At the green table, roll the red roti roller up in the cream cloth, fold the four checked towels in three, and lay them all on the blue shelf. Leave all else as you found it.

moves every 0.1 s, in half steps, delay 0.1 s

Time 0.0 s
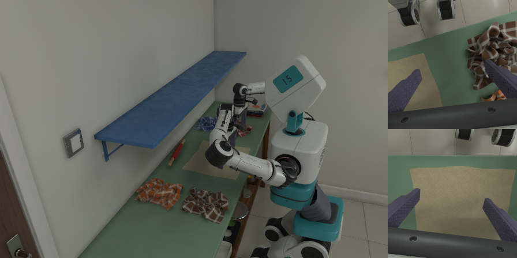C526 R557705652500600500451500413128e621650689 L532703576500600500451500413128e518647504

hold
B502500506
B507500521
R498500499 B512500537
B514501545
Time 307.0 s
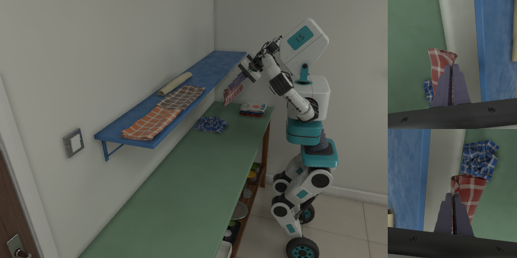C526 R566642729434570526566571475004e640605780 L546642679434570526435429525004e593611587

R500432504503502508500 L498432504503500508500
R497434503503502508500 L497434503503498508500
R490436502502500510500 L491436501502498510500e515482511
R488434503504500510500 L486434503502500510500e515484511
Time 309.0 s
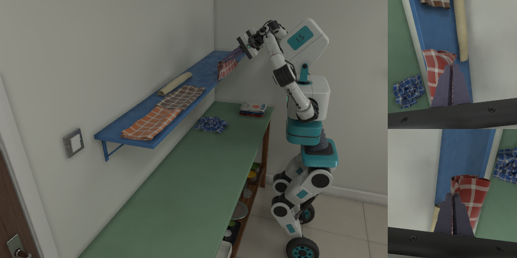C526 R558605731423556530553583480004e645597770 L538605681423557530447417521004e598603594

R488488502501500503500 L487488499501498503500
R476474501502500505500 L474474500502498505500
R465466500501502507500 L462466501501500507500
R456466501501502507500 L454466500503500508500e497498512
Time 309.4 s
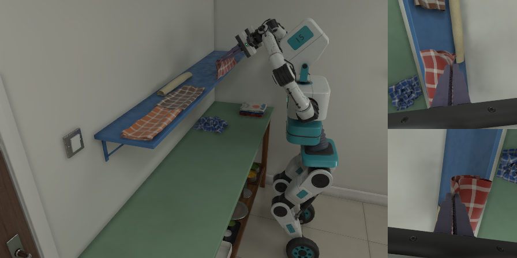C526 R554602731422555530551584481004e644597769 L535602681422555530449416520004e598603596

R449474498503500508500 L449476498503500508500
R445486496503500508500 L444486494503500508500
R440494492503500508500 L439494489503500508500
R437496491503500508500 L437496489503500508500
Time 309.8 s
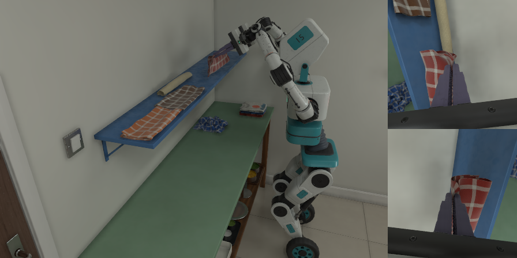C526 R543597730420550532547586481004e639597763 L523597680420550532453414518004e596603598

R436498488e472506469 L436496488501498507500
R435500490502500505500e471508466 L436498488
R436500492e468512467 L437500491501500503500
R437500495e467516466 L437502495
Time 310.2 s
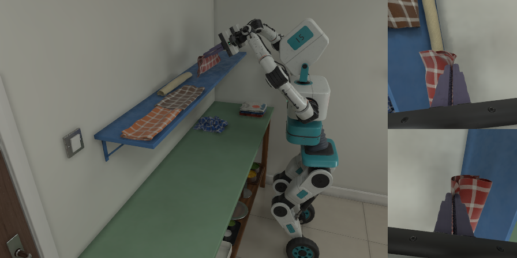C526 R529597728418547533544588483004e632598756 L510597678418548532456412517004e591606599

R438504498e466518468 L438504498
R438510502e467520471 L439508500
R444510504e470520472 L445510503
R451512503e476522475 L454512502
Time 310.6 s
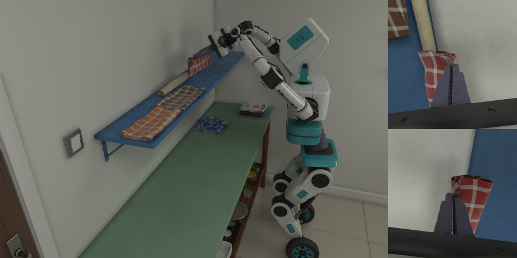C526 R516598728418547532544588483004e624602748 L496598678418547532456412517004e587609604

R462510503 L462508501
R473506502 L473506502
R486502503 L487502501
R497502503 L496502500
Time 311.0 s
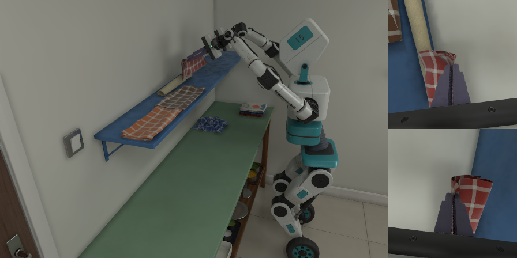C526 R508600729418547532544588483004e619606743 L489600679418547532456412517004e584611609

R500510500499500502500 L500510500
R500520500 L500520500
R499528502 L500528500
R502532501 L501532498e502506475
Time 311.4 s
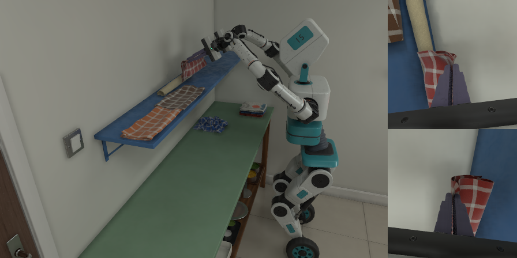C526 R508603729417546532543589483004e618606745 L489603679418547532456412517004e583612607

R510534496502500501500 L510534496501500503500
R520534493501500503500 L521532492
R525532491 L524532489501500503500
R525530491500500500500 L524530490
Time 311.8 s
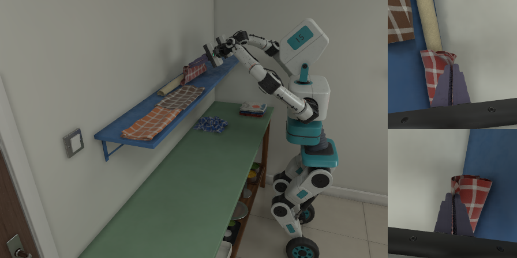C526 R511611728417545532542589483004e620606752 L491610678417545532458411516004e584613600

R525530491502500501500e516492518 L524532490499500502500
R525530491 L526530489
R527528492 L526528489502500501500
R527530492500500500500 L526528489
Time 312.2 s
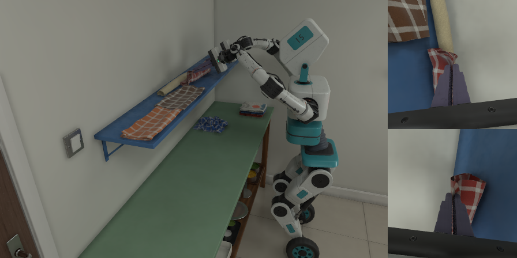C526 R516617726416544533541590484004e623605756 L497617676416544533459410516004e585616593

R526530489499500502500 L526530489499500502500
R526528489 L526530489e514506473
R527528492502502501500 L526528489
R527528492 L526528489502500501500
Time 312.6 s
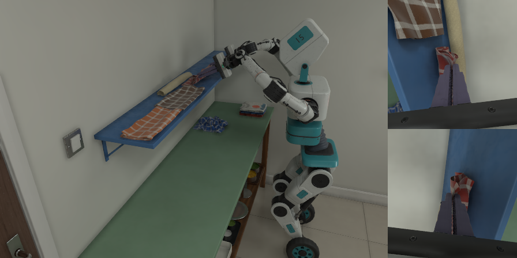C526 R522624723416543532540590484004e625605760 L503624673416543533460410516004e587618586

R526528489501500503500 L526528489
R526526489 L526528489
R525524491 L524524490
R523522492e508492501 L521522492
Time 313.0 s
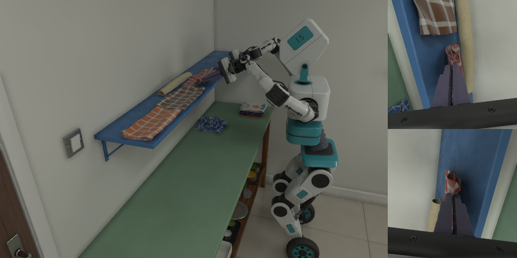C526 R528629721415541533538591485004e626604762 L509629671415542533461409515004e589621581

R518518494 L517518492
R512512497 L511512494
R507508499 L505506498
R502502501
